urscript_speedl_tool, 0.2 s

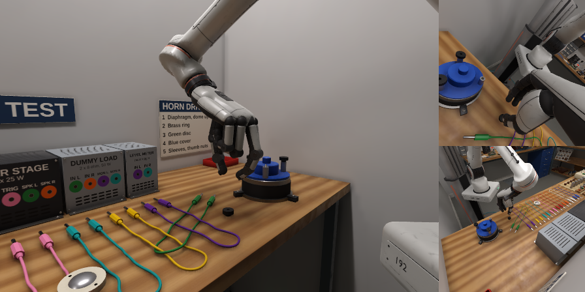R 32 132 554, 0 100 0, 85 0 -52, 31, tips 21 40 176, 34 93 178, 9 93 178, -14 58 88, -30 56 82. Base. Camera 1038, 0 14 99, 100 0 0

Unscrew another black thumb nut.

speedl(in_tool([0.144, 0.008, -0.111, -0.02, -0.01, 1.05]), a=5)
rq_move(196)
set_thumb([0.000, 0.000, 0.000])
set_index([0.000, 0.000, 0.000])
set_middle([0.000, 0.000, 0.000])
set_ring([0.000, -0.001, 0.010])
set_little([0.000, -0.003, 0.007])
set_base([0.000, 0.000, 0.00])
